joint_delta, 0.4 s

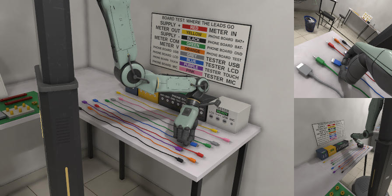R joints -3 5 76 -22 -113 149, 389 -80 -3, 1 -7 -100, -85 -52 3, 0, tips 22 43 128, 26 62 130, 8 52 88, -13 48 79. Torso joints 801. Base. Camera -195 -1003 643, 36 85 -38, 93 -38 3

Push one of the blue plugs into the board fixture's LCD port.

R498489531490493482500t501504498i501496498m500500494r500501495 B500500500
